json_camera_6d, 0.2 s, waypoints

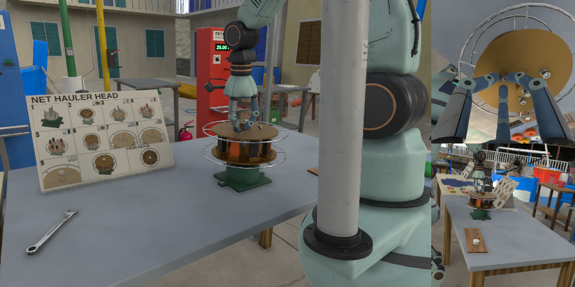R 72 -54 824, 1 93 37, 53 -32 79, 17, tips 0 -17 147, 14 8 147, -14 9 147. Base. Camera 403, 2 -95 -31
{"arm": {"position": [0.072, -0.054, 0.824], "rotation": [-0.851, -0.186, 0.492, 0.526, -0.318, 0.789], "gripper": 0.017, "thumb": [0.000, -0.017, 0.147], "index": [0.014, 0.008, 0.147], "middle": [-0.014, 0.009, 0.147]}, "base": [0.000, 0.000, 0.000]}

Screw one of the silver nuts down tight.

{"arm": {"position": [0.072, -0.054, 0.824], "rotation": [-0.956, -0.095, 0.278, 0.294, -0.352, 0.889], "gripper": 0.017, "thumb": [0.000, -0.017, 0.147], "index": [0.014, 0.008, 0.147], "middle": [-0.014, 0.009, 0.147]}, "base": [0.000, 0.000, 0.000]}
